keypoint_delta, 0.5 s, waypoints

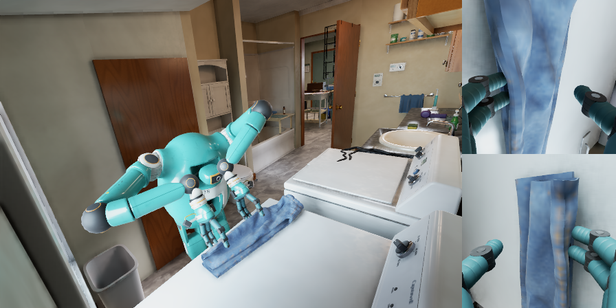R -105 540 596, 37 85 -38, -59 53 62, 73, tips 0 -49 146, 12 42 147, -12 40 146. L 36 537 732, 43 79 -44, 53 -61 -58, 71, tips 0 48 146, 12 -42 147, -12 -39 146. Base. Camera 598, -4 34 94, 99 11 0

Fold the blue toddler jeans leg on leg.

R496505505491505508510490486t500508500i500491500m500491500 L496505505492507507509490488t500492500i500509500m500509500 B500500500
